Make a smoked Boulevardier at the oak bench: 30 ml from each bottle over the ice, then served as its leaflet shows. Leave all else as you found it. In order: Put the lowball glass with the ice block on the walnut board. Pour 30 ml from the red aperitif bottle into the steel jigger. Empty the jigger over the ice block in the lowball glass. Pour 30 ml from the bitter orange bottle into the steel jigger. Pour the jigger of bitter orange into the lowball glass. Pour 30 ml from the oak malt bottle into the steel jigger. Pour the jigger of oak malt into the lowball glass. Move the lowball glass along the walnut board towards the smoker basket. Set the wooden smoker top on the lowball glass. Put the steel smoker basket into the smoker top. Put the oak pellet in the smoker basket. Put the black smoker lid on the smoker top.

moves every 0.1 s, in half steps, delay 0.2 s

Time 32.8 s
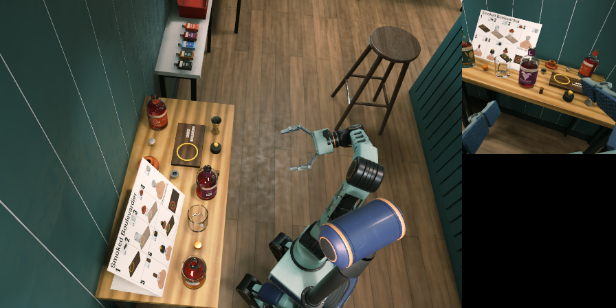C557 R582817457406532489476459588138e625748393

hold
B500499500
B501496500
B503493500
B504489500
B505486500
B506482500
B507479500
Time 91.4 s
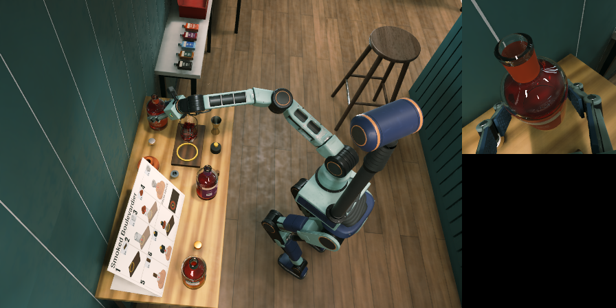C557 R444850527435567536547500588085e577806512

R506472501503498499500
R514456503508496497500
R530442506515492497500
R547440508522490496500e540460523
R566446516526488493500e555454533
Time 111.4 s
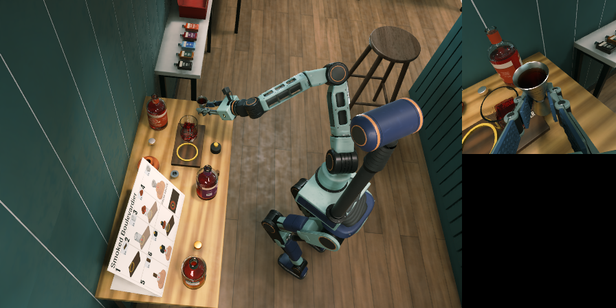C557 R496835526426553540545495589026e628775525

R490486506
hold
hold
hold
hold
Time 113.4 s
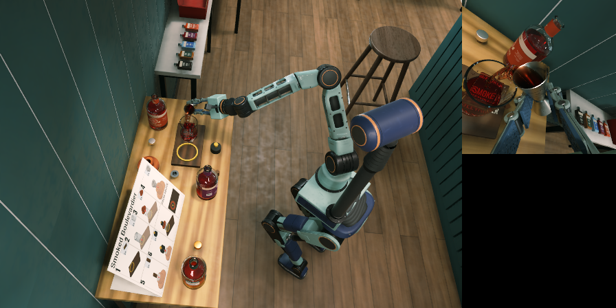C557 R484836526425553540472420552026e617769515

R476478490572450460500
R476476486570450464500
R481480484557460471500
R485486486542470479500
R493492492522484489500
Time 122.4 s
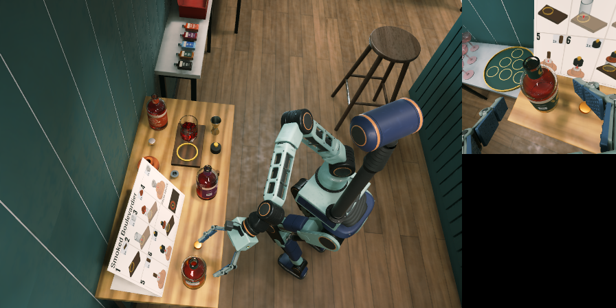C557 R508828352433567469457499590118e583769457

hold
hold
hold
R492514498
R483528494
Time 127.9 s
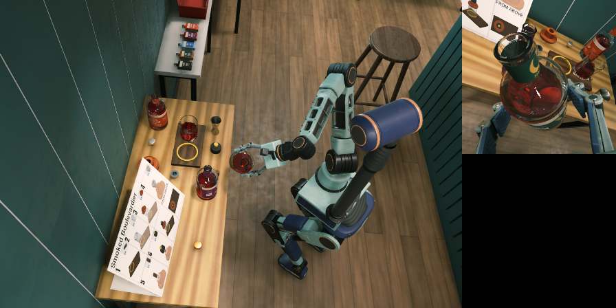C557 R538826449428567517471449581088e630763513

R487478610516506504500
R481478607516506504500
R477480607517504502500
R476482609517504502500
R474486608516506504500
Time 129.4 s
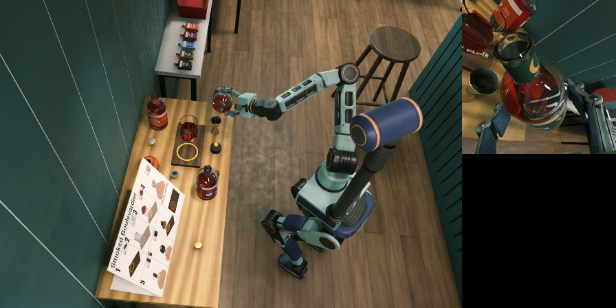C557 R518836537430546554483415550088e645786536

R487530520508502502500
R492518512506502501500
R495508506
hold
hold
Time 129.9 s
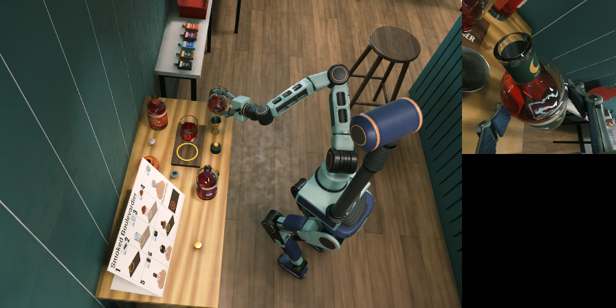C557 R513847545430541559485412544088e638792539

hold
hold
hold
R504492497
hold
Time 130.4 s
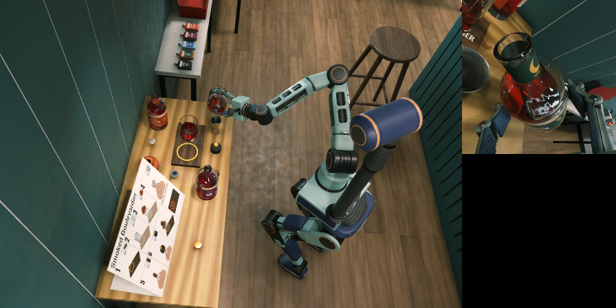C557 R513847545431542559485412544088e637793539

hold
hold
hold
hold
hold
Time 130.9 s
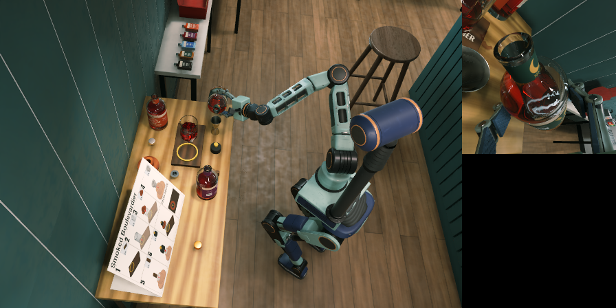C557 R513847545431542559485412544088e637792539

hold
hold
R500500500505498498500
R502506501509494496500
R501510503513492491500e496502500
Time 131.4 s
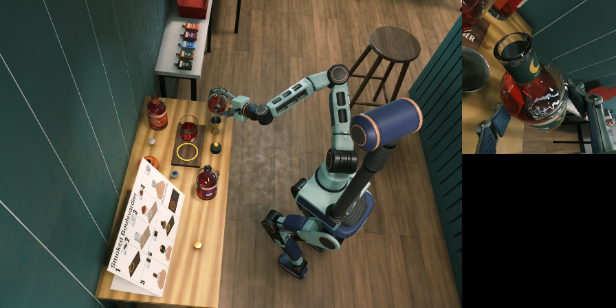C557 R513847545431541559484412544088e637792539

R501508503516492490500e493496496
R497502501517492488500e491488491
R499492502515492488500
R499486502514494489500
R499484502513494491500
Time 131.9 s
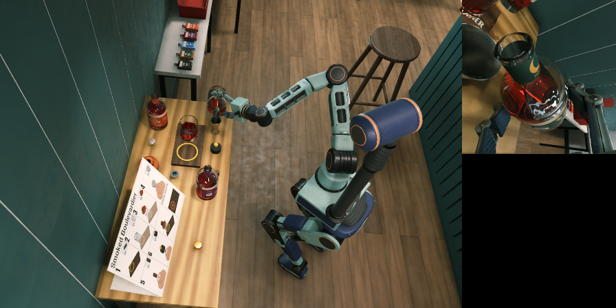C557 R512850546430541559473409531088e636792539

R498486499513494493500
R500486500510496494500
R500488500509496496500
R500490500
R503492499504498500500
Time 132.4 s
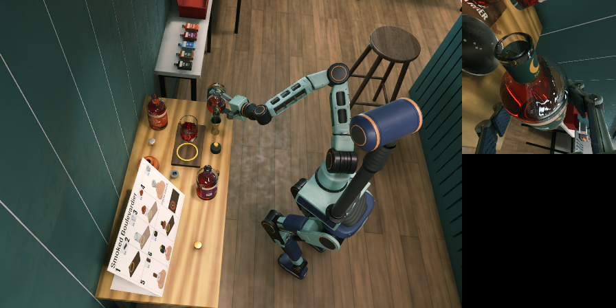C557 R512848546430541559464409521088e636787536

hold
R501494498
hold
hold
hold
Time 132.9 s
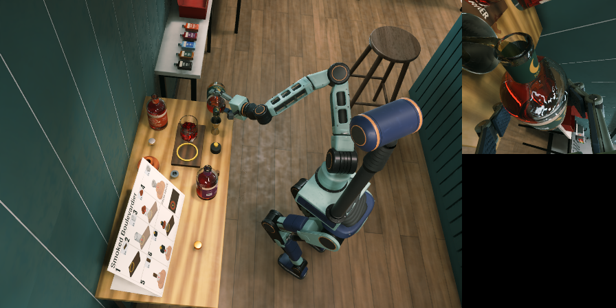C557 R511847546430540559463409518088e636786535

hold
hold
hold
hold
hold
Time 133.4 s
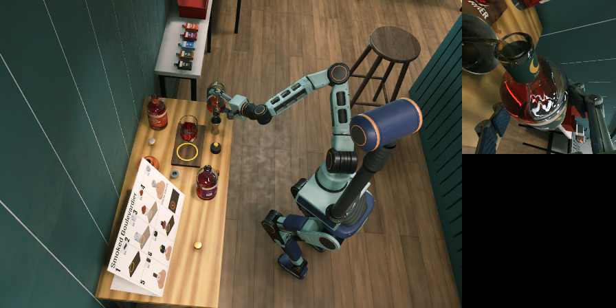C557 R511847546430540559463409518088e636786535

hold
hold
hold
hold
hold
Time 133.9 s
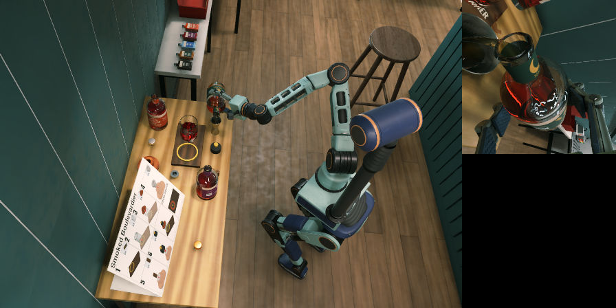C557 R511847546430540559463409518088e636786535

hold
hold
hold
hold
hold
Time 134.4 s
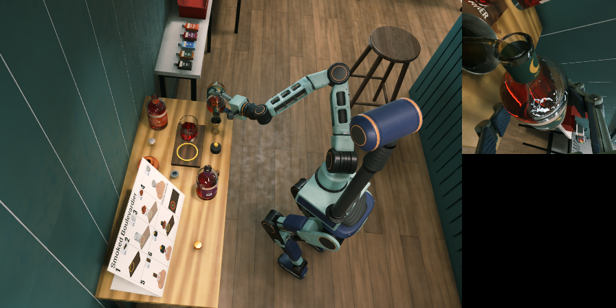C557 R511847546430540559463409518088e636786535

hold
hold
R505500498495504506500
R506506496487508512500
R506510496487510513500
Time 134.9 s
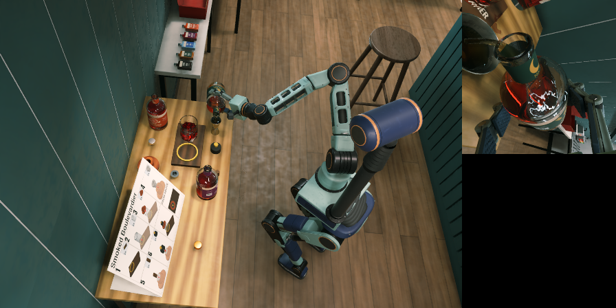C557 R512847546430540559464409519088e636786535

R506510496489508512500
R504504496494504508500
R504496497498502504500
hold
hold
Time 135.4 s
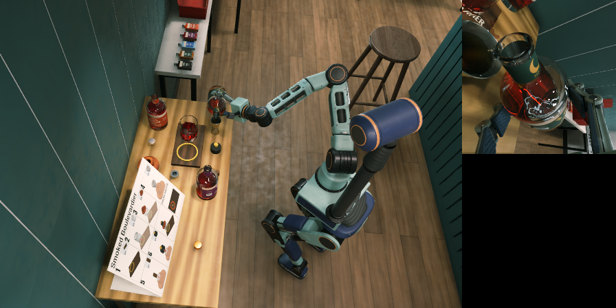C557 R513850546430540559474409532088e636791538

hold
hold
hold
hold
hold
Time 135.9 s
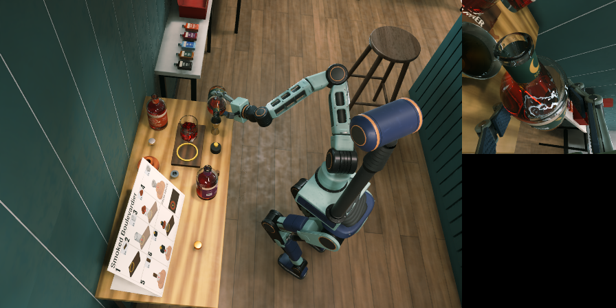C557 R513850546430540559474409532088e636791538

hold
hold
R504478496
R511460488498500499500e516480490
R523444469494498499500e531468484
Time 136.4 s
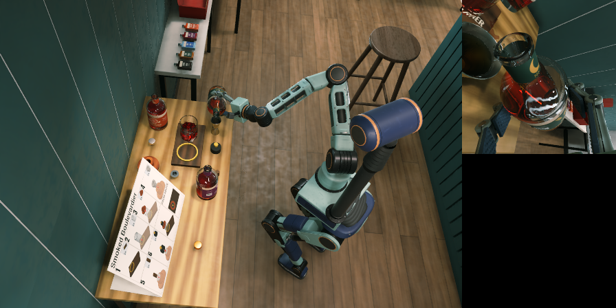C557 R513850546430541559474409532088e636791538

R533440452491498500500e540458475
R540440435488498501500
R543442421486498502500
R544450413484498501500
R543458407485496499500e528478480
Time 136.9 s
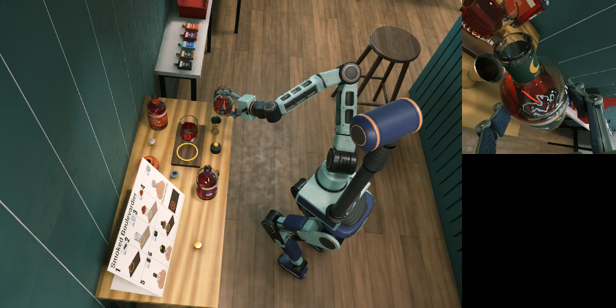C557 R520836533430547553472413541088e645782533

R539468401485496499500
R538476398484498501500
R535486396484498501500
R533492396485496499500
R531498395485496499500e478490491
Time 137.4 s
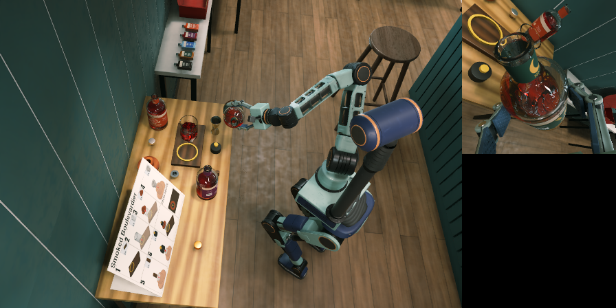C557 R531827507430556543471421555088e651775527

R531502395484498501500e470488489
R529504394484498501500e467480481
R527504395487496500500e463474475
R526504392485496499500e460472468
R519504391482498500500e459468461
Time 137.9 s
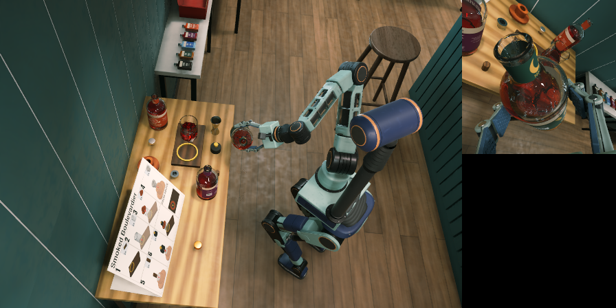C557 R539828481429562533469430564088e645770523

R511502389482498500500
R504502390484496501500
R497502391484496501500
R491502390482498500500
R483502393483498498500
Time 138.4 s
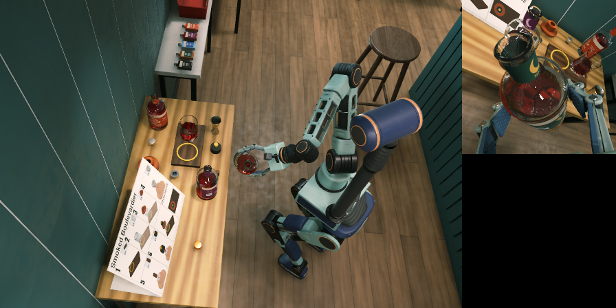C557 R542830448429568520466443575088e633761510

R476500396482496500500
R468500396482496500500
R463502400482498500500
R461500409484498501500
R461498417487498500500e512478401
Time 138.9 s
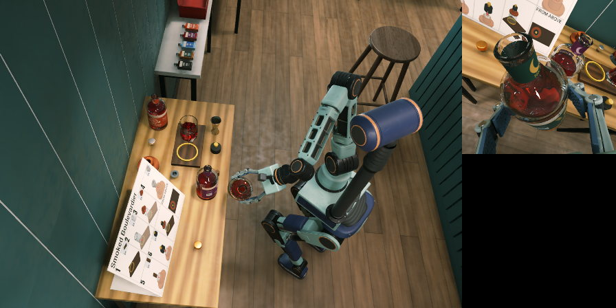C557 R535832419430571506463457582088e625751488

R464494430488498501500e509486415
R466490438489498504500e474502462
R471492447490498502500e436516503
R469498451489498499500e428522508
R462500434487498500500e426526491
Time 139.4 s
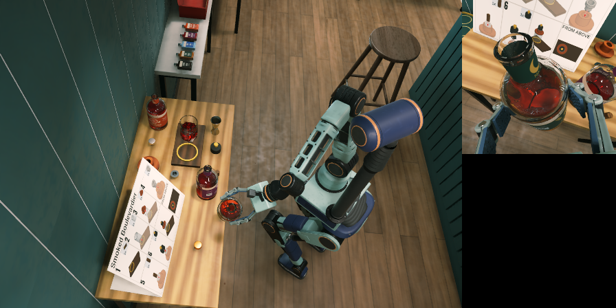C557 R526833399430572497462466586088e624747466

R455500417484498501500e420532477
R451500403484498501500
R450502405484496501500
R450502405482496500500
R450506408482496500500
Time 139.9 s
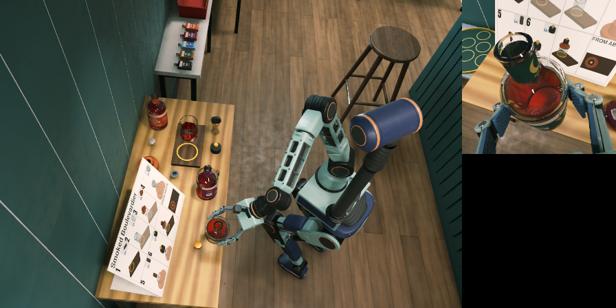C557 R513835377431571487460478589088e601756463

R452510408482496500500
R455518412482496500500
R461524426482498500500
R471528447486498502500
R482524469490498502500
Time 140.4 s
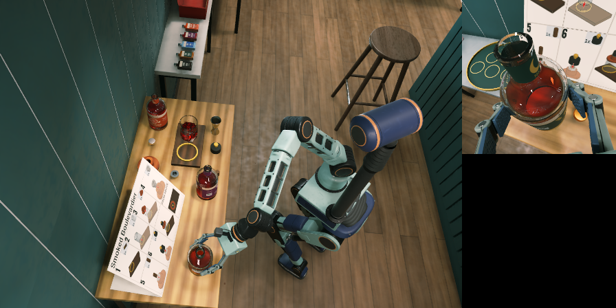C557 R499841352433569474457493590088e582770450

R491520487493498501500
R499516497
R502514501
R504508502
hold
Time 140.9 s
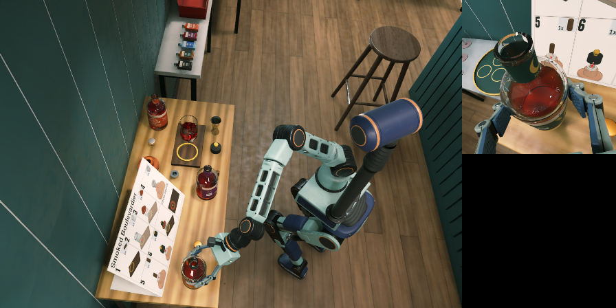C557 R496849346433567468456499590088e576777446

hold
R502496501
R500500500500500500530
hold
hold
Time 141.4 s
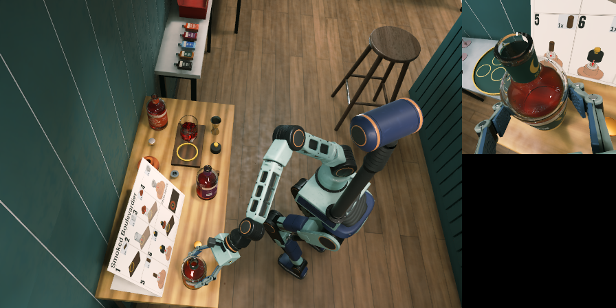C557 R496850346433567468456499590088e576778446

hold
hold
hold
hold
hold
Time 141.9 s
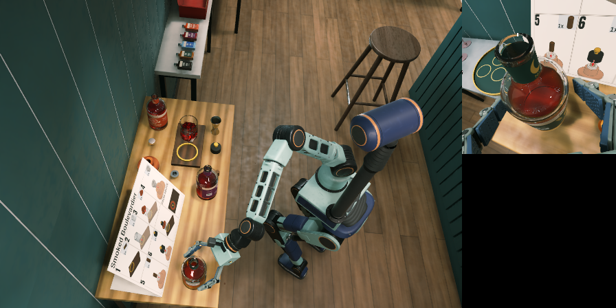C557 R496850346433567468456499590118e576778446

hold
hold
R499502502
hold
R499502502
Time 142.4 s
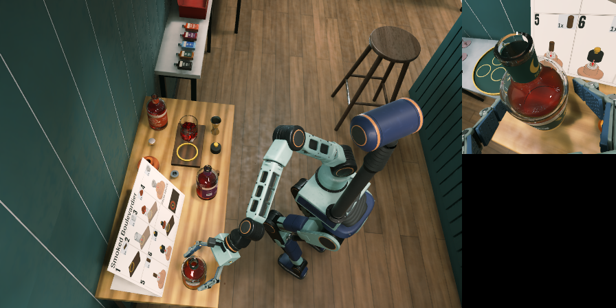C557 R496850346433567468456499590118e576778446

hold
hold
hold
R501500498e486516511
Re471534521
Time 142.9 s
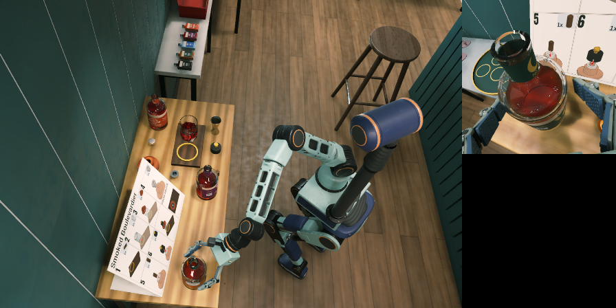C557 R495850347433567468456499590118e576778446

Re468540524
Re467542521
Re468546519
Re478534513
hold
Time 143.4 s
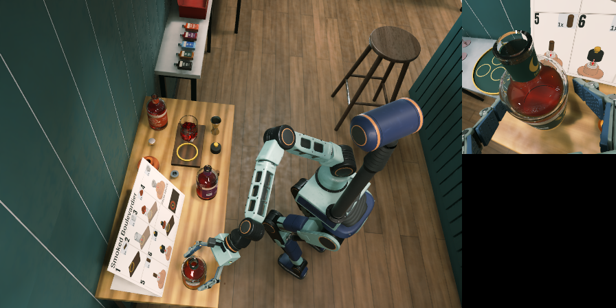C557 R496850346433567468456500590118e569786450

hold
hold
R502498501
R509484505
R518466509
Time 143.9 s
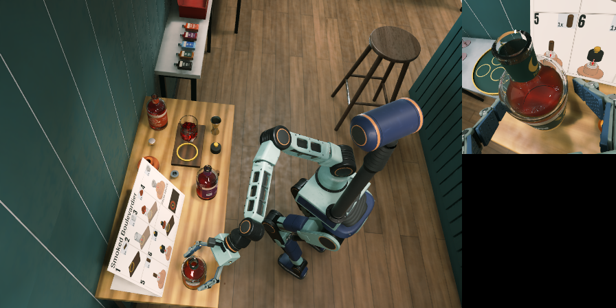C557 R496850347433567468457500590118e566790452

R527450514
R533442515
R536438518
R537440519e524468523
R542440524500504500500e527466523
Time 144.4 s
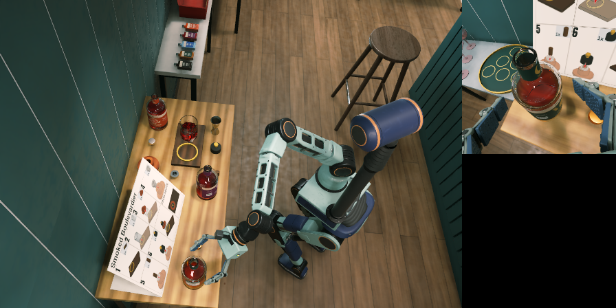C557 R502838350433567468457500590118e570783456

R549444527500506500460
R561446540502510501460
R567454554501514503460
R563466570501518503462e555452541
R553478585501520503500e553460550
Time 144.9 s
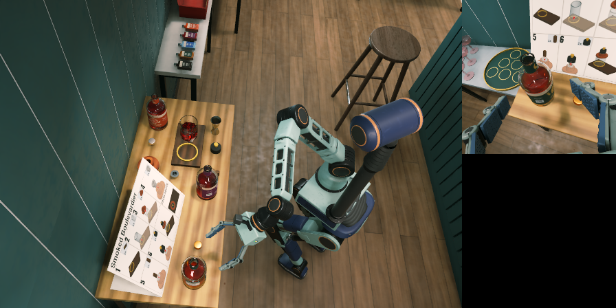C557 R516823358430566472462499592105e580772463

R538492598501520503500e552468556
R527500606501520503500e550476561
R514508606501520503500e543488562
R505514606501518503500e534496562
R499518607501518503500e530504565
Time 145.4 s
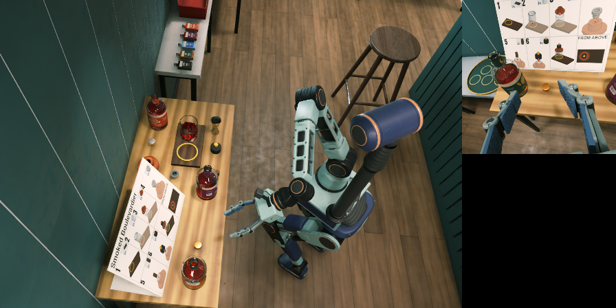C557 R528819383424563484478499598073e595761478

R495518607502518501500e526508563
R493520606502518501500e526514560
R492522608501518503500e527516561
R492522604501518503500e528518559
R491522605501518503500e529520557
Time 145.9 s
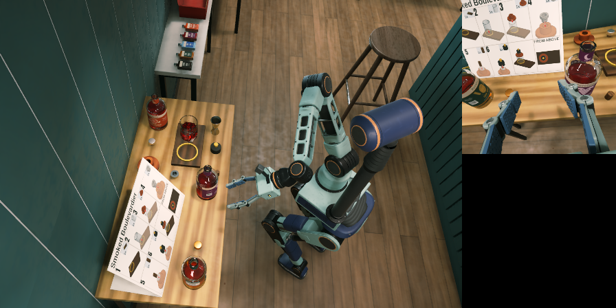C557 R528823412421561497494498600073e603763496

R492522604501518503500e532520557
R493520602501518503500e535522554
R494520605501518503500e538524553
R494522605501516503500
R494522605501516503500
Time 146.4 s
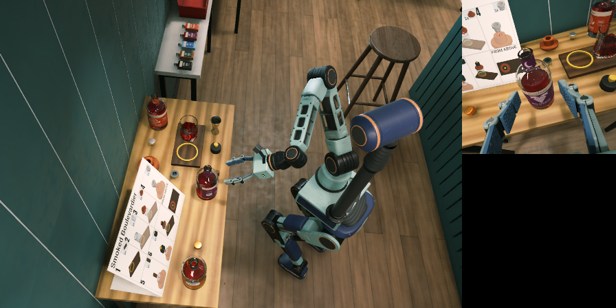C557 R526829441420559510511498599073e612769513

R492522604501518503500
R492520604501518503500
R493520606501518503500
R494520605501516503500e544530536
R493522602501516503500e539532533
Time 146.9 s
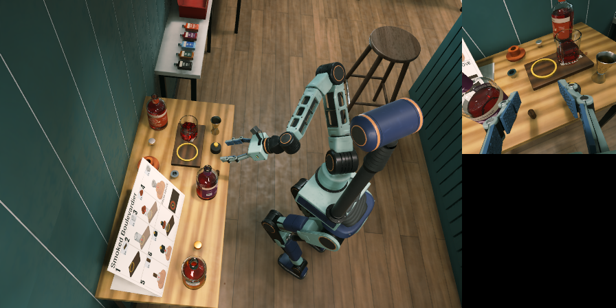C557 R524835468420557521524499597073e624777526

R493522602500518504500e537528528
R494520600500518504500e536526523
R494518596501516503500e533524519
R495516589501514503500e529522517
R496512570501510503500e520518513
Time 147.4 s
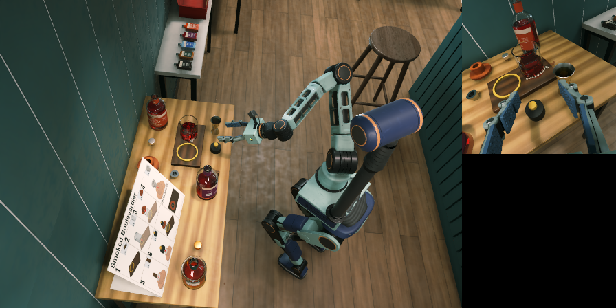C557 R523841499423554534541500591073e636785535

R497510546502508501500e512512508
R498506521e503506504
Re502500501
R502498501
hold
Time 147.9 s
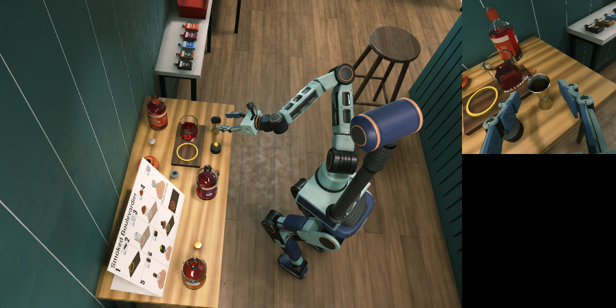C557 R522844513425553540547500588073e641790538

hold
hold
R492516503
R483532507
R477542511
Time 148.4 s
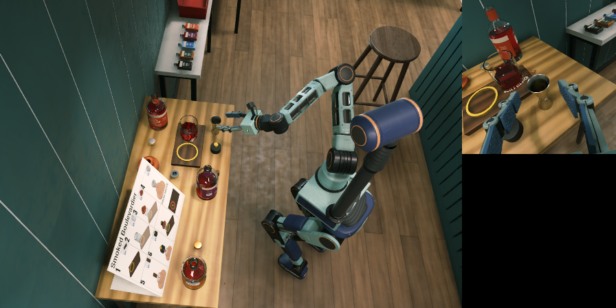C557 R522844513425553540547500588073e641789538

R476544512
R476548512
R476546512
R479540510
R485532508e483530512
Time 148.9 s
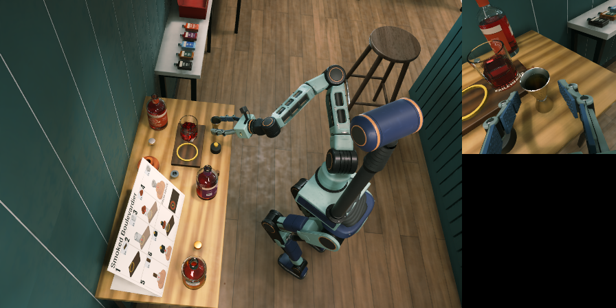C557 R515856516425553540547500588073e634795540

R493516505e492520507
R497504501
hold
R500500500500500500460
R500500500500500500460
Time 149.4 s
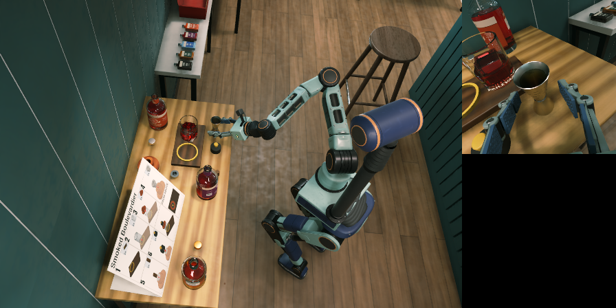C557 R513862518425553540547500588073e630801542

R500500500500500500460
R500500500500500500460
R500500500500500500460
R500500500500500500467
hold
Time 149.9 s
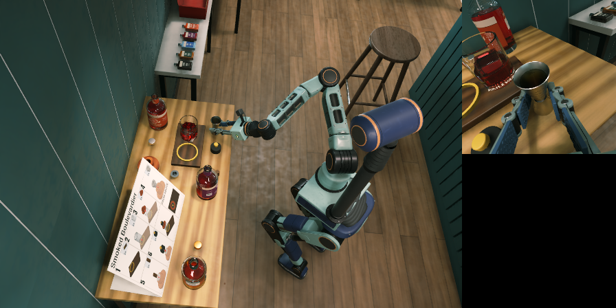C557 R512862518425553540547500588033e630801542

hold
hold
hold
hold
hold
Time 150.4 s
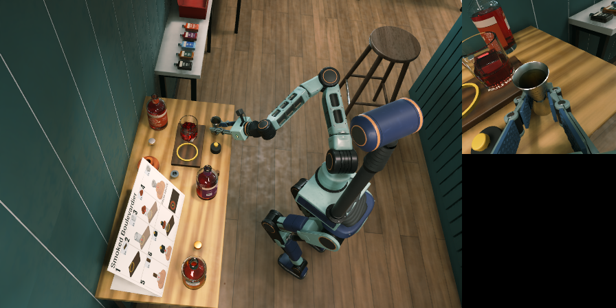C557 R512862518425553540547500588026e630801542

hold
hold
R500486500
R497470501
R488456505
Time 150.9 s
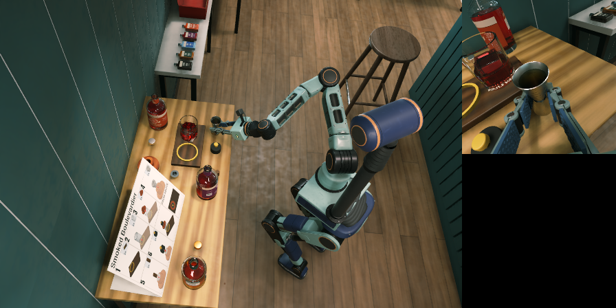C557 R513862518425553540547500588026e630801542

R477448511502498501500
R462440517503498499500
R451434522503498499500
R446436522504498500500
R448436523504498500500e478484486
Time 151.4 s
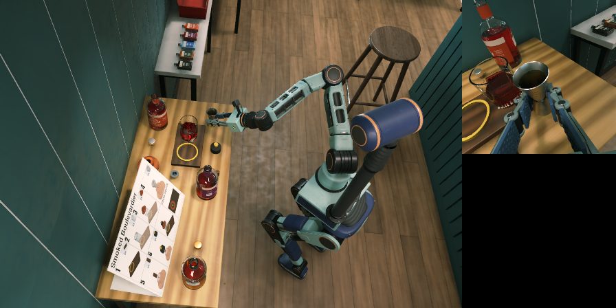C557 R506848521426553540546498589026e631794539

R454444519503498499500
R462456517502498501500
R471468512504498502500
R480476508
R491488504
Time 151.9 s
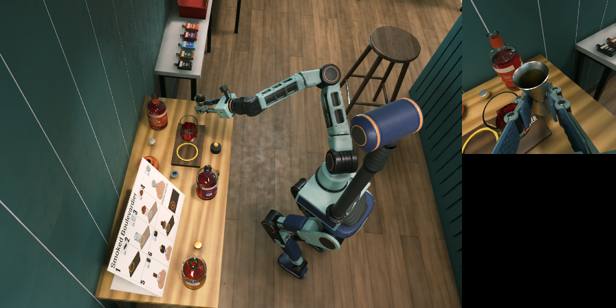C557 R493833526425553540545495589026e625788535

hold
R500500500
hold
hold
hold
